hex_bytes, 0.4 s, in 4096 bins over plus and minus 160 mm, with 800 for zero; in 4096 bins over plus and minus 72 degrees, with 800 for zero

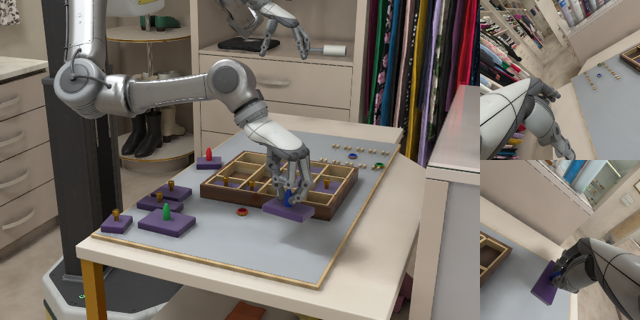R 85 450 1013, 1 100 -5, 85 -3 -52, 10, tips 17 42 135, 27 66 135, 7 69 135, -11 43 72. L 124 321 1722, 0 100 0, -98 0 20, 104, tips 9 10 133, 25 -112 135, 6 -113 135, -11 -113 131. Base. Camera 563, 0 35 94, 100 0 0

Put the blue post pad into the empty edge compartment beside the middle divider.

C9B54C7C57CB7986DDFFF800800800800800800800800800800800800800800800800800800000800800800800800800800800800800800800800800800
